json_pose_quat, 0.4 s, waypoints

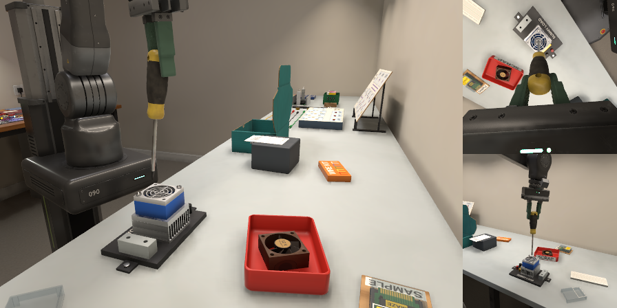R 479 -81 1085, -2 9 -100, -94 34 5, 31. Camera 853 -383 1089, -60 75 -29, 78 62 -1
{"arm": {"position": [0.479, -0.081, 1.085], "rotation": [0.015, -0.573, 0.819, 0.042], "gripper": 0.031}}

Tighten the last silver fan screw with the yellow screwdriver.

{"arm": {"position": [0.450, -0.114, 1.088], "rotation": [0.046, -0.828, 0.553, 0.081], "gripper": 0.022}}
